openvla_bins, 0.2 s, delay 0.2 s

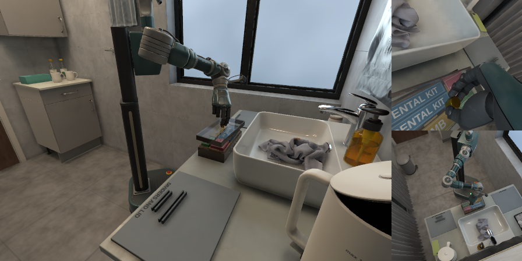R 120 -38 815, -3 91 42, 4 42 -91, 13, tips 17 32 124, 24 60 125, 6 62 126, -10 38 58, -22 42 51. Base. Camera 426, 0 -91 -42

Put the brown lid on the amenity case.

128 129 128 126 124 126 0 128 128 128 128 128 128 128 128 128 128 128 128 128 128 128 128 128 128
